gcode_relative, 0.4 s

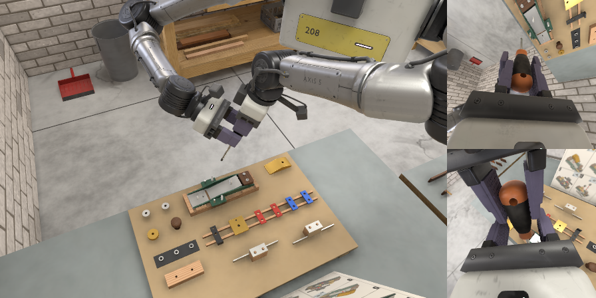R 327 -129 242, -17 91 -38, 98 18 0, 52. L 325 -115 276, 7 -31 -95, 98 18 2, 31. Base. Camera 807 115 808, -56 -33 -76, -52 86 0

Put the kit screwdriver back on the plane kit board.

T1 G91 G1 X-0.1 Y1.3 Z-0.3 A0.0 B0.0 C0.0 S9.6
T2 G91 G1 X-0.6 Y0.1 Z-0.7 A0.0 B0.0 C0.0 S0.0
